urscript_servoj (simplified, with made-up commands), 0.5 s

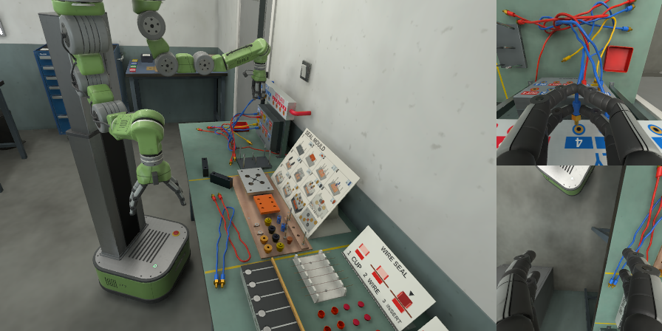R joints 34 -20 69 61 56 -143 -13, 406 -419 187, 0 0 -100, 82 57 0, 126, tips 18 -74 147, 18 74 147, -18 74 147, -18 -74 147. L joints 33 17 61 32 54 -141 -40, 518 485 263, 0 1 -100, -48 88 1, 0, tips 19 2 146, 18 -9 147, -18 -15 146, -18 7 145. Torso joints 822. Base. Camera 801 -1021 756, -17 83 -52, 97 24 6
right: servoj([0.6016, -0.3450, 1.2012, 1.0693, 0.9762, -2.4892, -0.2326])
right: rq_move(0)
right: set_thumb([0.018, -0.074, 0.147])
right: set_index([0.018, 0.074, 0.147])
right: set_middle([-0.018, 0.074, 0.147])
right: set_ring([-0.018, -0.074, 0.147])
left: servoj([0.5794, 0.2947, 1.0594, 0.5607, 0.9445, -2.4538, -0.7002])
left: rq_move(255)
left: set_thumb([0.019, 0.002, 0.146])
left: set_index([0.018, -0.009, 0.147])
left: set_middle([-0.018, -0.015, 0.146])
left: set_ring([-0.018, 0.007, 0.145])
set_torso([0.822])
set_base([0.000, 0.000, 0.0000])

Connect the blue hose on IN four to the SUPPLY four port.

left: servoj([0.5806, 0.3176, 1.0235, 0.5938, 0.9770, -2.4974, -0.6588])
left: set_thumb([0.019, -0.026, 0.127])
left: set_index([0.018, 0.032, 0.118])
left: set_middle([-0.018, 0.024, 0.122])
left: set_ring([-0.018, -0.029, 0.120])
set_base([0.000, 0.000, -0.0002])
